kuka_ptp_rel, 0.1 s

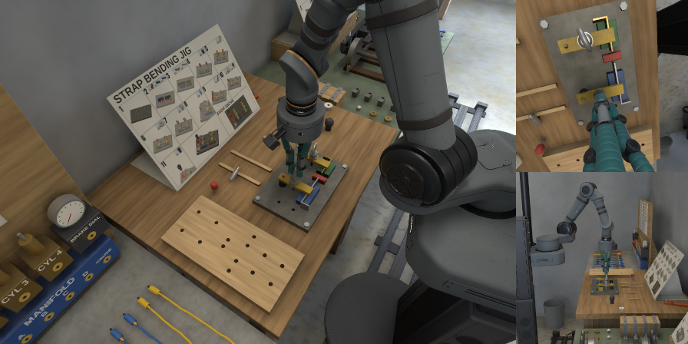R joints -36 65 25 134 -9 26 39, 413 -37 104, -3 0 -100, -95 -31 3, 13. Torso joints 862. Base. Camera 298 487 741, 25 -58 -77, -93 -37 -2

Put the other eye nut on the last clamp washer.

PTP_REL {A1 0.20, A2 0.01, A3 0.35, A4 0.01, A5 0.70, A6 -0.30, A7 -0.75}
GRIP(6.2)
